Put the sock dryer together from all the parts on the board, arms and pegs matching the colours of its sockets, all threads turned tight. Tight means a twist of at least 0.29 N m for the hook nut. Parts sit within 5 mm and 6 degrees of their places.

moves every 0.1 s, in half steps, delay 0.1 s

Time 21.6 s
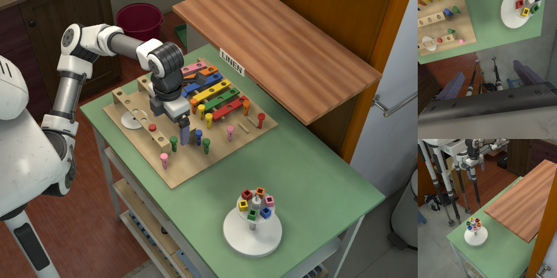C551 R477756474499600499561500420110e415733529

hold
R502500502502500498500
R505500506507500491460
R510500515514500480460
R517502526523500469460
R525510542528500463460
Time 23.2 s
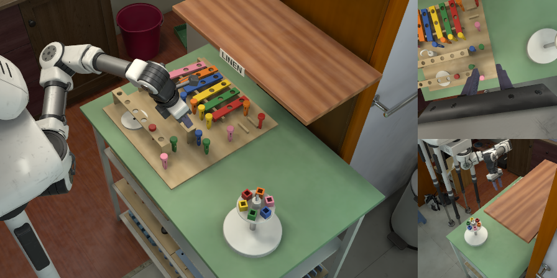C551 R482796513531593518560496420038e387766543

R496600575492500505500
R524588590491500511500
R545576600490500515500
R562564604490500519500
R572554607490500521500
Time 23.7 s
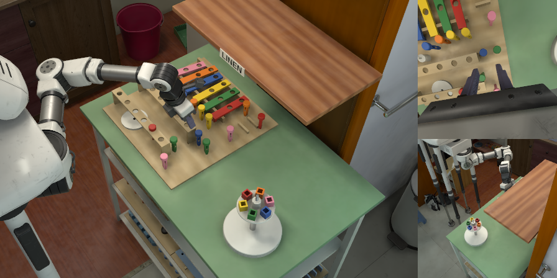C551 R488818535522597509560494420038e388779544

R578546608492498521500
R582542608492498521500
R577538598492500521500
R570532587492500519500
R551524563495500513500
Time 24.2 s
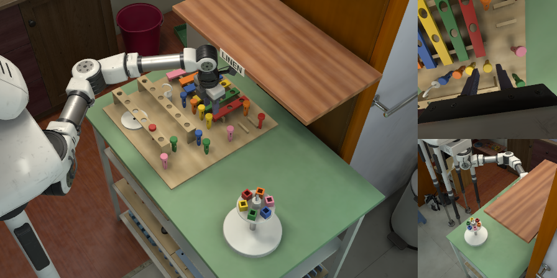C551 R506831560502600500560499420038e416779542

R530518535
R514512515500500502500
hold
hold
hold
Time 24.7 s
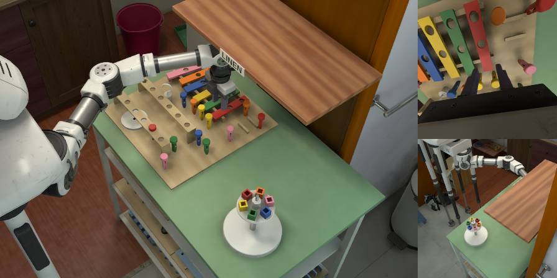C551 R510834565499600499560500420038e424779540

hold
hold
R498508502
R498520504500498502500
R498534504
R500540502
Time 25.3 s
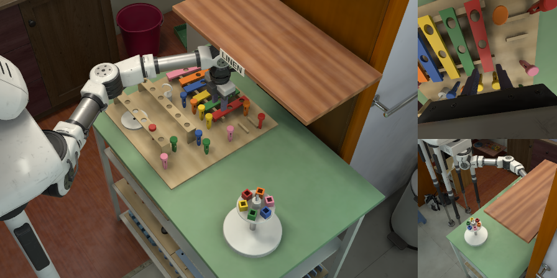C551 R510837565498600499561501421038e424781540

R498544502
R500540502
R500532500
R500520500
R500510500
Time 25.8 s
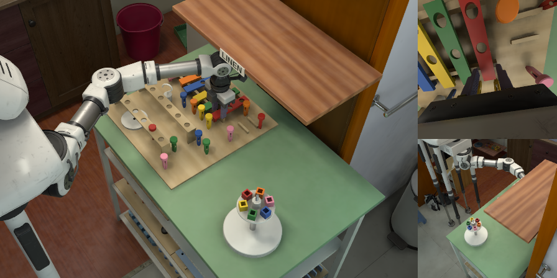C551 R510846565498600499561500421038e424785540

hold
hold
R500500500498500500462
hold
hold
hold
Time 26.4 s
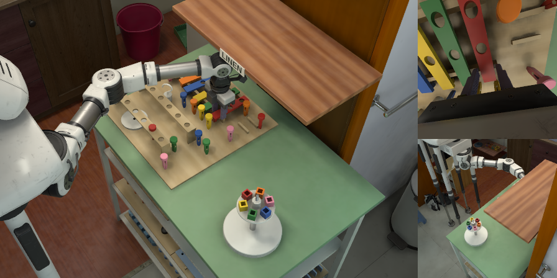C551 R510847565498600499561500421038e424785540

hold
hold
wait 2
R500490504499500494500
R503478506496500486500
R505462509493500477500e463506510
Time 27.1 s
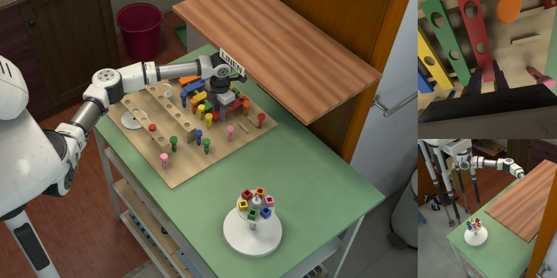C551 R510846566501600498561498421028e422785541

R507448509491500469500e453512511
R509436505488494461500
R509428493487490457500
R507434473487482459500
R504448449488476465500
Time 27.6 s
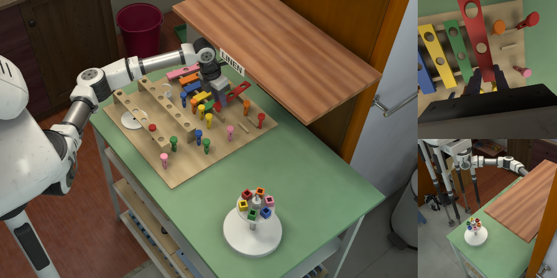C551 R512831566531594491560473425028e407789543

R504470423491466477500
R503486401492460487500
R503492381491454495500
R504490373488452503500
R510480370483450510500e538474502
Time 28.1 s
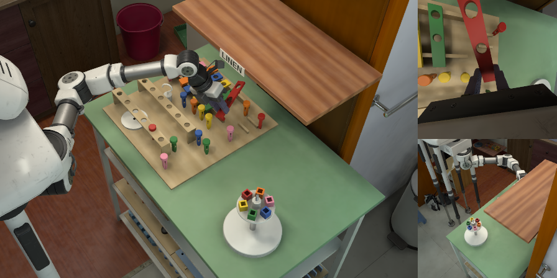C551 R513824543547588499577458451028e398790544

R514470372478450519500e572466498
R517456379475450525500e592448494
R519448383475450529500
R522446387477450531500
R521446385479450530500
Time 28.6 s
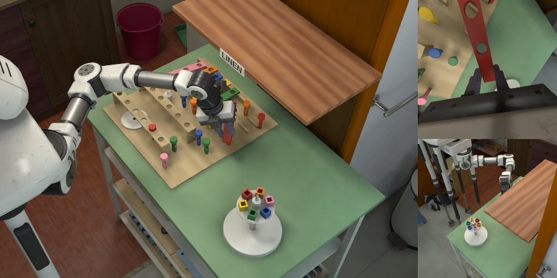C551 R517814512529596500596471496028e421777541

R521450381483448528500
R521454379489446525500
R519462377494444523500
R517470377498444518500e583434436
R516480390500448514500e570440438
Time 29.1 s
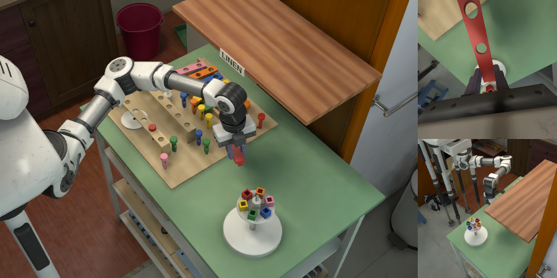C551 R523803482506600498590495543028e446762528

R514492408501458512500e558458443
R509508441501472508500
R505516471500486504500
R501512492
hold
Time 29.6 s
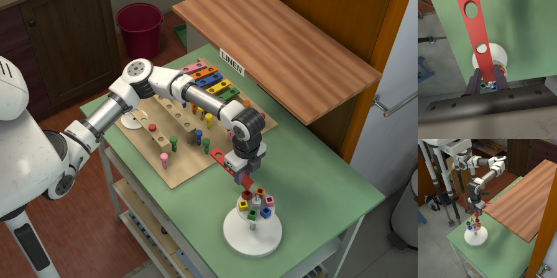C551 R525803465498600500576501565028e455757519

hold
R500508500
R500514502
R500518502
R502516502
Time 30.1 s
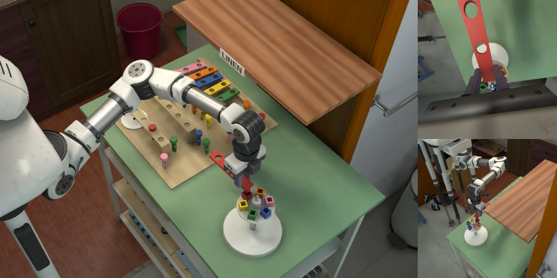C551 R525805465499600500576501565028e455758520

R502512500
R500510500
R500508500
R500510502
R500516500
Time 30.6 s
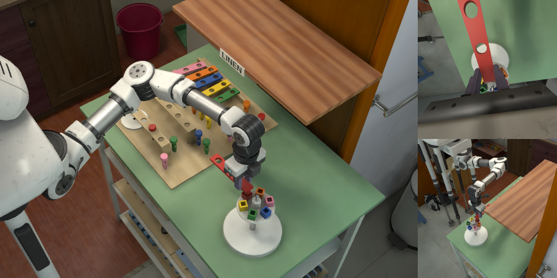C551 R525808465499600500576501565028e455760520

R500522500
R500522500
R500516500
R500508500
hold
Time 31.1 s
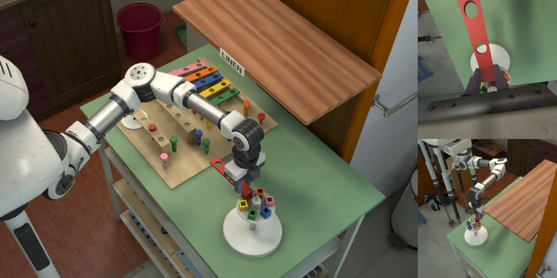C551 R525812465499600500576501565028e455762521

hold
R500502502500500500510
R500502502500500500507
hold
R500500500
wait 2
